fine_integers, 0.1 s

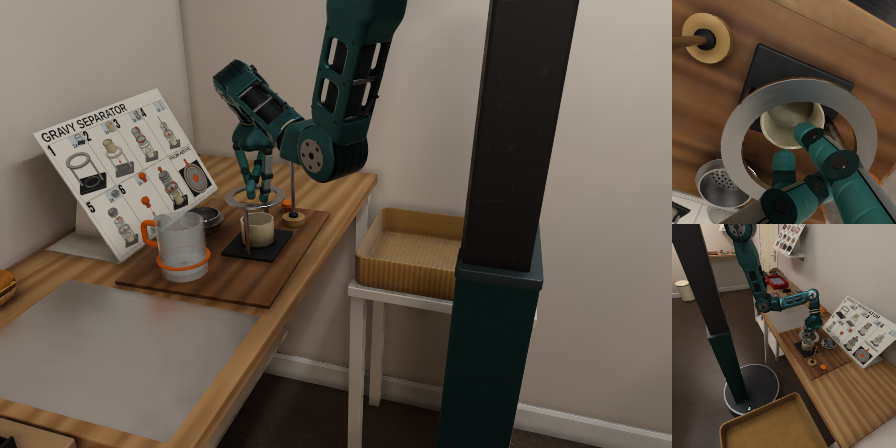R 368 -230 137, 1 3 -100, 11 99 3, 28, tips 0 35 135, 15 9 161, -13 7 161. Base. Camera -90 771 589, 25 -86 -44, -96 -28 1
36757,-23008,13655,1714,31242,502,2833,0,3493,13503,1541,890,16134,-1270,733,16138,0,0,0

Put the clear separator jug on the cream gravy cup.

36762,-23025,15848,1713,31277,533,3128,0,3457,13546,1463,870,16176,-1640,973,16256,-1,0,5
